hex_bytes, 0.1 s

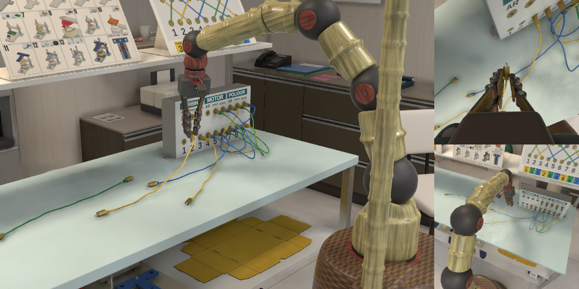R -79 511 1756, -7 99 15, 93 1 35, 13. Base. Camera 1467, 0 30 95, 100 0 0

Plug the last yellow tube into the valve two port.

88C8E288682680C723FFA800800800
